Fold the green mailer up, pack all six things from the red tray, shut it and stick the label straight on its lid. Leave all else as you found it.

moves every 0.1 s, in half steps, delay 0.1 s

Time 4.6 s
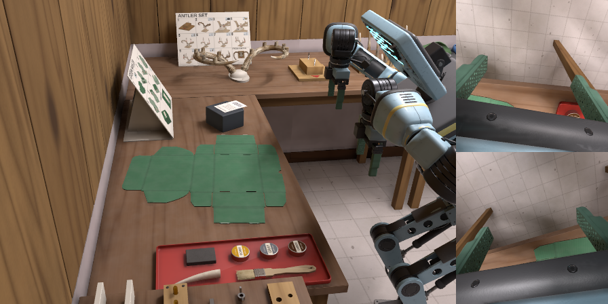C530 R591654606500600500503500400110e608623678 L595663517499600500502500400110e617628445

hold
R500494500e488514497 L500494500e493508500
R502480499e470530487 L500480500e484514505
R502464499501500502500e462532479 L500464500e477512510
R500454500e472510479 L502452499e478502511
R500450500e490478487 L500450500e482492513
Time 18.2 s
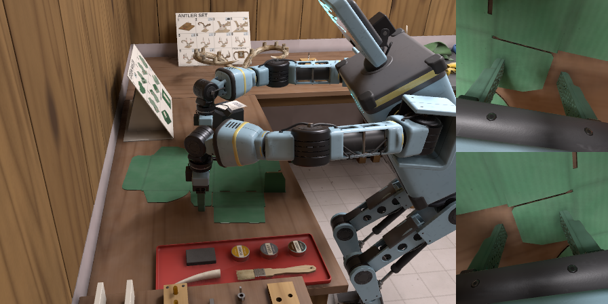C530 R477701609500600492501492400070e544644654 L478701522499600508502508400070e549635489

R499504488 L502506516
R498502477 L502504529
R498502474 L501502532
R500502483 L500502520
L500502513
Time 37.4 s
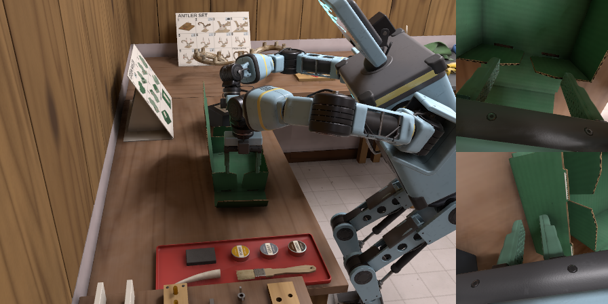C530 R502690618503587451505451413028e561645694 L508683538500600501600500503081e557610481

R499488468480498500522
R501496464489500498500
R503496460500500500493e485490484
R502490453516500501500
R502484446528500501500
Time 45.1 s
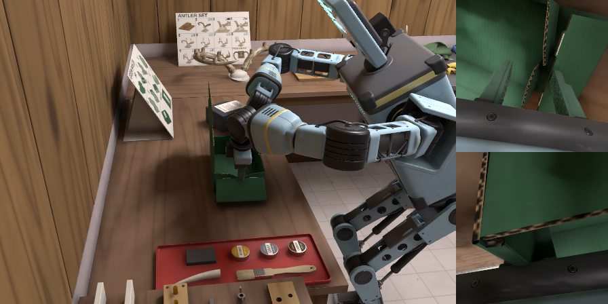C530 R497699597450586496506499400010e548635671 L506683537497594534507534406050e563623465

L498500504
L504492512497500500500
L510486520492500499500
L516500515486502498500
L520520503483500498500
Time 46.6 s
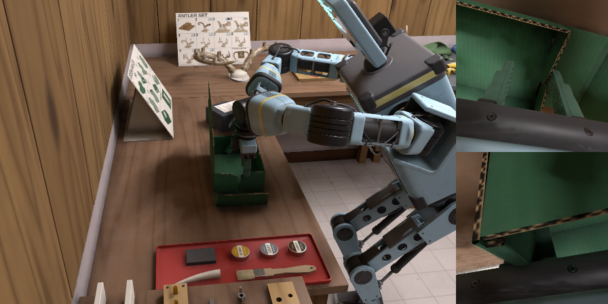C530 R497699597450586496506499400010e548635671 L511685544499600509508509401039e556616479

L489456403510500500500e549496428
L492490386510500500486e555512421
L494506379510500500500e555528423
L494508382510500500492e554532432
L493508405510500500500e542520453
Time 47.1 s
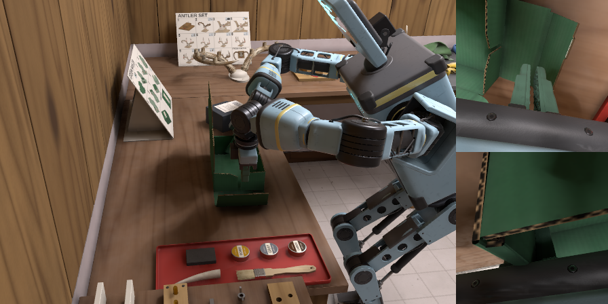C530 R497699597450586496506499400010e548635671 L509677515498598518508518402000e570617460

L495504434e532516469
L496502465503500500500e516506485
Le506500495
hold
L497504500
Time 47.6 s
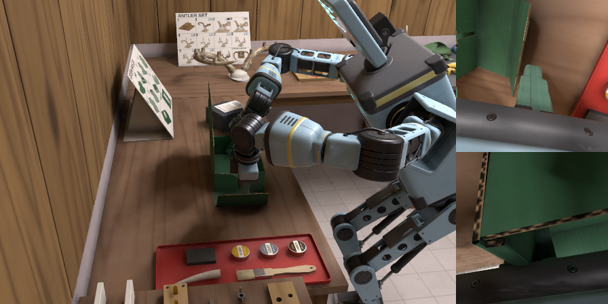C530 R497699597450586496506499400010e548635671 L509678502498597523507523403000e577621452

L497508500
L498536501
L501564504504498499500
L499572516510498500500
L496562531511498502500
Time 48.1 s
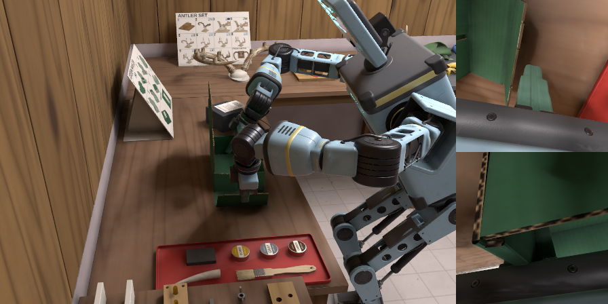C530 R497699597450586496506499400010e548635671 L509687503498597525508525404000e577624451

L495540549514500502500
L493516560518500501510e484508512
L493490550521500502508
L494474535522500503524
L495472524525500504500
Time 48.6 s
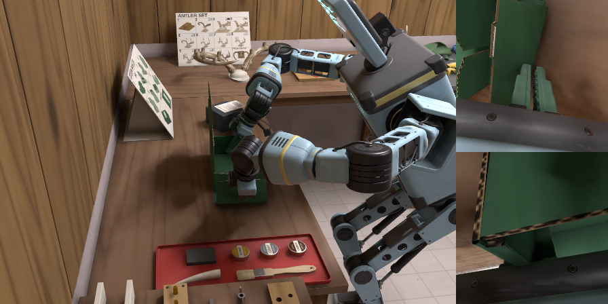C530 R497699597450586496506499400010e548635671 L508692516497591540508540409007e574629453

L494474522527500502532
L495482524523500500500
L495490526518500501519
L496496531511500502500
L495496536502500499494
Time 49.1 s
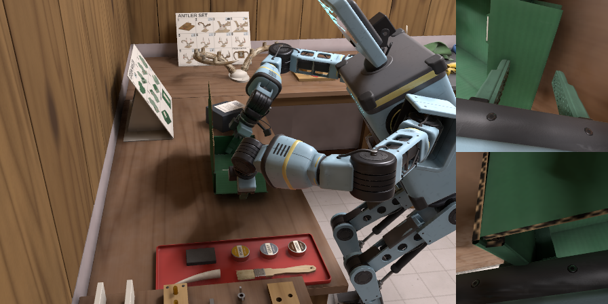C530 R497699597450586496506499400010e548635671 L508687522495581558507558419056e576632451

L493492548486500498500
L493486553470500497500e456454548
L493488560465500497500e448444564
L493500560468502497500e449456569
L495512539483502498500e470480543
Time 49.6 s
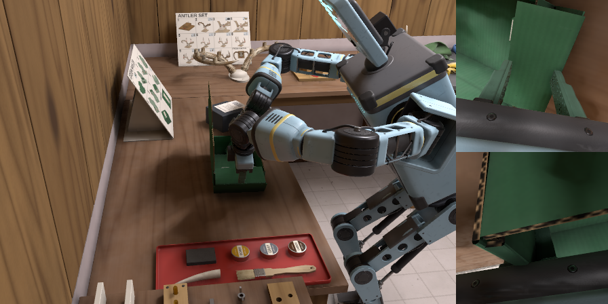C530 R497699597450586496506499400010e548635671 L507681534496592538508538408051e567623461

L496520518497500500500
hold
L498522507
L498522507502500499492
L497524502485502496500
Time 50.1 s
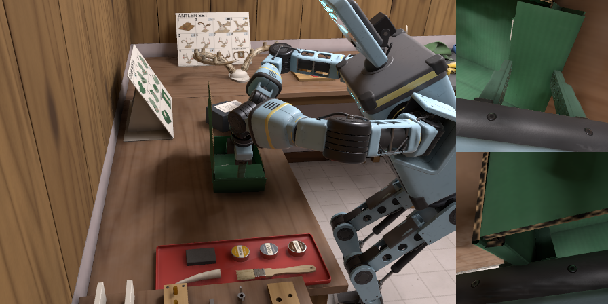C530 R497699597450586496506499400010e548635671 L506680537496595532508532406050e563619466

L497524500468502494494
L497522500461500495500
L498520497459500496505
L497516492470500497500
L499510488484500499518
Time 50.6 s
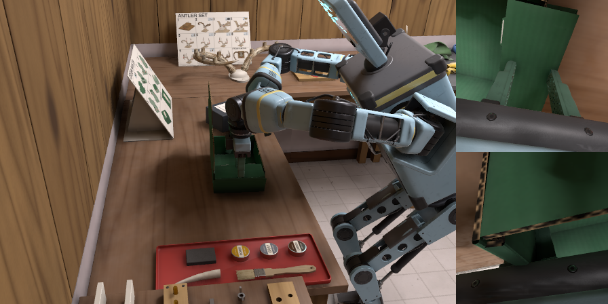C530 R497699597450586496506499400010e548635671 L507683537500600500509500400044e557613479

L498506484
L498508487507500500505
L498514491528500501500e520520450
L498516497544500502494e528532434
L496510505540500503500
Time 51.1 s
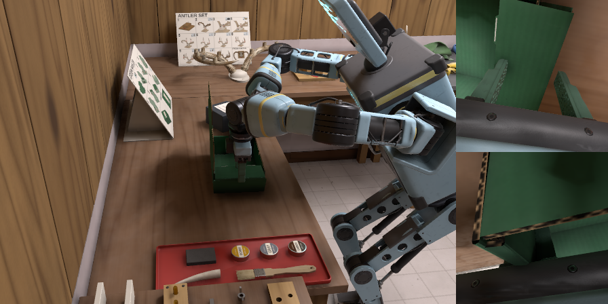C530 R497699597450586496506499400010e548635671 L507684534499599511508511401062e559614476

L495504514530500503493
L496498521518500501500
R496520501 L496498521
L496500515503500500500
hold
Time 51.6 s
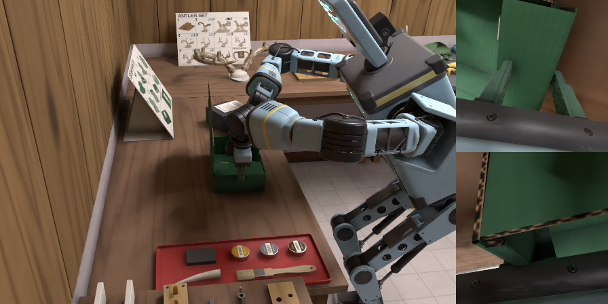C530 R497699597450586496506499400010e548635671 L506683539497595530508530405051e562619468

hold
L497504512489500498500
L495510526477498500500
L491522522477496512500
L486534505478496527491
